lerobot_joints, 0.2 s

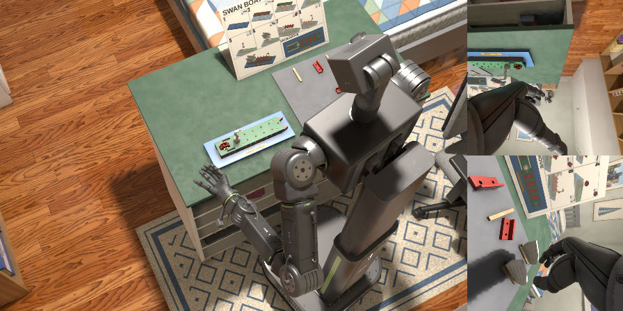R joints -1 8 24 94 -19 -54 -15, 427 -497 109, -15 -57 -81, 97 -24 -1, 24, tips 13 21 105, 20 58 106, 5 58 105, -8 34 56, -18 33 50. L joints -51 23 9 124 -103 -6 -13, 341 345 226, 88 38 28, -46 52 72, 81, tips 13 10 103, 18 -89 104, 3 -90 105, -11 -90 102, -24 -88 86. Torso joints 914. Base. Camera -337 682 1866, 36 -26 -90, -62 -79 -3
{"right_j1.pos": -1.4, "right_j2.pos": 7.7, "right_j3.pos": 24.3, "right_j4.pos": 94.5, "right_j5.pos": -19.3, "right_j6.pos": -53.6, "right_j7.pos": -14.5, "right_grip.pos": 30, "right_thumb_x.pos": 12.7, "right_thumb_y.pos": 21.3, "right_thumb_z.pos": 104.6, "right_index_x.pos": 19.7, "right_index_y.pos": 57.6, "right_index_z.pos": 105.6, "right_middle_x.pos": 5.4, "right_middle_y.pos": 58.0, "right_middle_z.pos": 105.0, "right_ring_x.pos": -8.1, "right_ring_y.pos": 33.8, "right_ring_z.pos": 55.6, "right_little_x.pos": -17.8, "right_little_y.pos": 32.8, "right_little_z.pos": 49.9, "left_j1.pos": -50.9, "left_j2.pos": 23.3, "left_j3.pos": 9.4, "left_j4.pos": 124.3, "left_j5.pos": -102.5, "left_j6.pos": -6.4, "left_j7.pos": -12.8, "left_grip.pos": 100, "left_thumb_x.pos": 12.7, "left_thumb_y.pos": 10.4, "left_thumb_z.pos": 103.3, "left_index_x.pos": 17.7, "left_index_y.pos": -89.1, "left_index_z.pos": 104.2, "left_middle_x.pos": 3.3, "left_middle_y.pos": -89.6, "left_middle_z.pos": 105.2, "left_ring_x.pos": -10.5, "left_ring_y.pos": -90.1, "left_ring_z.pos": 102.1, "left_little_x.pos": -23.6, "left_little_y.pos": -87.9, "left_little_z.pos": 85.7, "t1.pos": 914.1, "forward.pos": 0.0, "left.pos": 0.0, "turn_left.pos": 0.0}

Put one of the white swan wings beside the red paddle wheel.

{"right_j1.pos": -1.7, "right_j2.pos": 8.8, "right_j3.pos": 23.7, "right_j4.pos": 91.9, "right_j5.pos": -19.3, "right_j6.pos": -51.6, "right_j7.pos": -12.8, "right_grip.pos": 30, "right_thumb_x.pos": 12.7, "right_thumb_y.pos": 20.5, "right_thumb_z.pos": 104.5, "right_index_x.pos": 19.9, "right_index_y.pos": 57.1, "right_index_z.pos": 105.6, "right_middle_x.pos": 5.4, "right_middle_y.pos": 57.2, "right_middle_z.pos": 105.3, "right_ring_x.pos": -8.2, "right_ring_y.pos": 34.5, "right_ring_z.pos": 55.6, "right_little_x.pos": -18.0, "right_little_y.pos": 32.4, "right_little_z.pos": 49.1, "left_j1.pos": -50.9, "left_j2.pos": 23.0, "left_j3.pos": 9.6, "left_j4.pos": 124.4, "left_j5.pos": -102.4, "left_j6.pos": -6.0, "left_j7.pos": -13.1, "left_grip.pos": 100, "left_thumb_x.pos": 12.6, "left_thumb_y.pos": 10.3, "left_thumb_z.pos": 103.3, "left_index_x.pos": 17.8, "left_index_y.pos": -89.0, "left_index_z.pos": 104.3, "left_middle_x.pos": 3.3, "left_middle_y.pos": -89.5, "left_middle_z.pos": 105.3, "left_ring_x.pos": -10.6, "left_ring_y.pos": -90.1, "left_ring_z.pos": 102.1, "left_little_x.pos": -23.6, "left_little_y.pos": -87.9, "left_little_z.pos": 85.7, "t1.pos": 913.5, "forward.pos": 0.1, "left.pos": 0.0, "turn_left.pos": 0.0}
